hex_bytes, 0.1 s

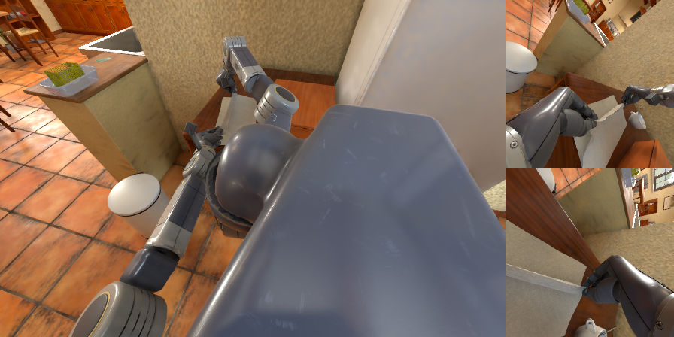R -90 424 816, 36 85 38, -89 19 41, 0, tips 14 40 126, 19 54 126, 2 49 126, -12 47 122, -28 48 109. L -120 419 525, 52 16 84, 84 -30 -46, 0, tips 14 -41 125, 22 -49 125, 4 -52 126, -13 -47 122, -27 -49 110. Camera 474, 0 77 64, 100 0 0

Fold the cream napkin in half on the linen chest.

80F815813800800800FFF7ED7198538098AA8347F48948207F988080D7F386780D7EB7F2809800800800FFE7EF8E085481273F83B7FC7758207FA77980D7F3799806
